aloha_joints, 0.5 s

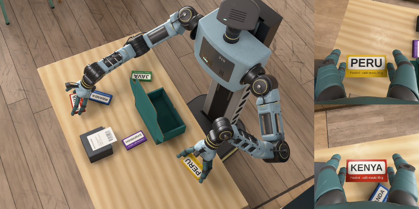R joints 56 23 -28 69 19 -87 125, 692 -308 96, 51 -20 -84, -37 -93 0, 112, tips 19 -66 131, 19 66 131, -19 59 134, -19 -59 134. L joints 39 55 -17 125 55 -102 128, 503 290 186, 55 0 -84, 0 -100 0, 112, tips 19 66 131, 19 -66 131, -19 -59 133, -19 59 134. Torso joints 616. Base. Camera 977 565 1567, -34 -37 -87, -77 63 4
[0.677, 0.953, -0.290, 2.174, 0.964, -1.781, 2.228, 1.00, 0.019, 0.066, 0.131, 0.019, -0.066, 0.131, -0.019, -0.059, 0.133, -0.019, 0.059, 0.134, 0.977, 0.395, -0.487, 1.200, 0.336, -1.514, 2.179, 1.00, 0.019, -0.066, 0.131, 0.019, 0.066, 0.131, -0.019, 0.059, 0.134, -0.019, -0.059, 0.134, 0.616, 0.000, 0.000, 0.000]

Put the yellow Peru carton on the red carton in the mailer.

[0.676, 0.962, -0.283, 2.187, 0.976, -1.788, 2.238, 1.00, 0.019, 0.066, 0.131, 0.019, -0.066, 0.131, -0.019, -0.054, 0.135, -0.019, 0.054, 0.135, 0.968, 0.403, -0.483, 1.227, 0.338, -1.526, 2.183, 1.00, 0.019, -0.066, 0.131, 0.019, 0.066, 0.131, -0.019, 0.054, 0.135, -0.019, -0.055, 0.135, 0.616, -0.009, 0.001, -0.019]
